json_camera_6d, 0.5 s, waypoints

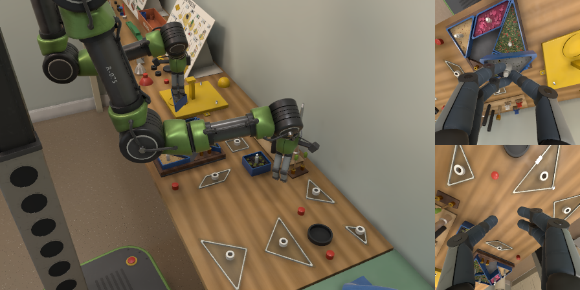R 189 75 1197, -1 80 60, -40 54 -74, 32, tips 0 -25 146, 12 24 147, -12 24 146. L -133 -188 1465, -1 80 60, 2 -59 80, 0, tips 0 10 145, 12 -11 147, -12 -1 143. Base. Camera 1774, 0 -78 -62
{"right": {"position": [0.189, 0.075, 1.197], "rotation": [0.916, 0.249, -0.314, -0.401, 0.542, -0.739], "gripper": 0.032, "thumb": [0.000, -0.025, 0.146], "index": [0.012, 0.024, 0.147], "middle": [-0.012, 0.024, 0.146]}, "left": {"position": [-0.133, -0.188, 1.465], "rotation": [-1.000, -0.016, 0.008, 0.016, -0.595, 0.804], "gripper": 0.000, "thumb": [0.000, 0.010, 0.145], "index": [0.012, -0.011, 0.147], "middle": [-0.012, -0.001, 0.143]}, "base": [0.000, 0.000, 0.000]}

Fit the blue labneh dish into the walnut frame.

{"right": {"position": [0.188, 0.075, 1.197], "rotation": [0.916, 0.248, -0.315, -0.401, 0.542, -0.739], "gripper": 0.032, "thumb": [0.000, -0.025, 0.146], "index": [0.012, 0.024, 0.147], "middle": [-0.012, 0.023, 0.147]}, "left": {"position": [-0.133, -0.189, 1.466], "rotation": [-1.000, -0.016, 0.008, 0.016, -0.594, 0.804], "gripper": 0.000, "thumb": [0.000, 0.001, 0.141], "index": [0.012, 0.005, 0.140], "middle": [-0.012, 0.001, 0.142]}, "base": [0.004, -0.097, 0.137]}
